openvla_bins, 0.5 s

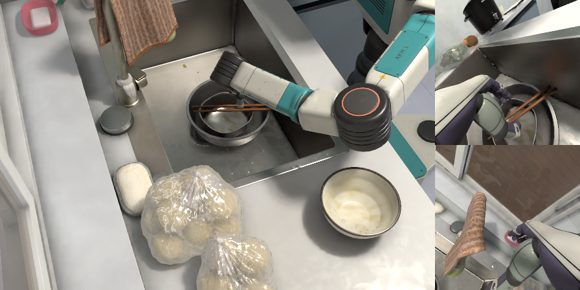R -178 -419 1086, 2 59 81, -94 29 -20, 93, tips 15 -10 122, 21 103 119, 4 105 123, -13 105 119, -28 101 98. L 60 -131 1348, 7 59 80, -3 81 -59, 47, tips 15 -15 122, 23 -77 123, 6 -76 123, -9 -32 79, -18 -32 70. Camera 1145, -1 -59 -81

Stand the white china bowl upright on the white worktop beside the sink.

128 127 128 128 128 128 255 128 128 128 128 128 128 128 128 128 128 128 128 128 128 128 124 132 147 128 128 128 114 128 127 128 128 132 128 128 130 128 128 128 128 128 128 128
